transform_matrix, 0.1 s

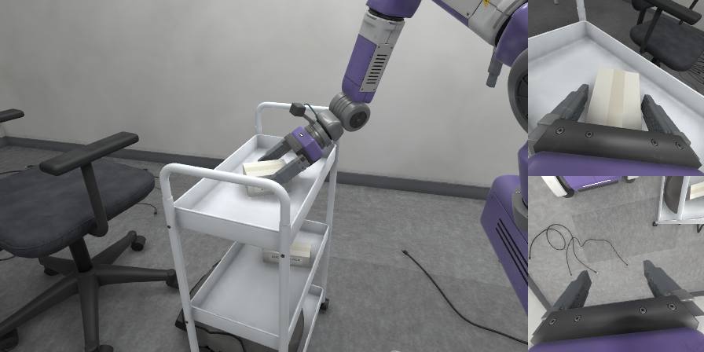R 476 67 820, 0 0 -100, 0 100 0, 94. L 263 581 641, -38 73 -57, 89 46 0, 94. Camera -383 400 977, 85 25 -46, 28 -96 -2
right matrix: -1.000 0.000 0.000 0.476 0.000 1.000 0.000 0.067 0.000 0.000 -1.000 0.820; gripper: 0.094
left matrix: -0.263 0.886 -0.382 0.263 0.506 0.464 0.727 0.581 0.821 -0.002 -0.571 0.641; gripper: 0.094

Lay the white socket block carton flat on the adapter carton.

left matrix: -0.263 0.886 -0.382 0.265 0.506 0.464 0.727 0.578 0.821 -0.002 -0.571 0.646
